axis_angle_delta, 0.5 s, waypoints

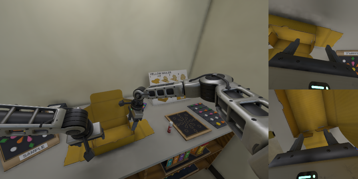R 494 -137 857, 3 24 -97, 100 -1 3, 68. L 433 74 888, 35 0 -94, -2 100 0, 90. Base. Camera 124 -29 1289, 84 -29 -46, -32 -95 0

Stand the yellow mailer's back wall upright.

right position: -0.2 -0.2 -1.7; rotation: -0.52 0.85 0.07 1.5; gripper: 7.0
left position: 4.2 13.2 -2.4; rotation: -0.02 1.00 0.05 13.4; gripper: 0.0
base: 0.0 0.0 0.0
